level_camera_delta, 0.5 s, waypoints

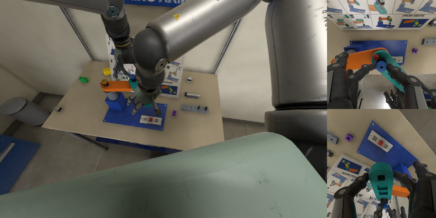R -75 431 298, -18 94 30, -85 0 -52, 51, tips 0 -36 145, 23 78 145, 0 33 146, -23 78 145. L -148 394 418, 0 100 0, 97 0 -24, 19, tips 0 19 144, 23 -81 144, 0 -18 146, -23 -78 145. Base. Camera 1482, 0 86 50, 100 0 0

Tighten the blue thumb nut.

R500500500500500500485t500512498i500500500m500482496r500500500 L500500500501600500502t500501500i500500500m500499500r500500500 B500500500
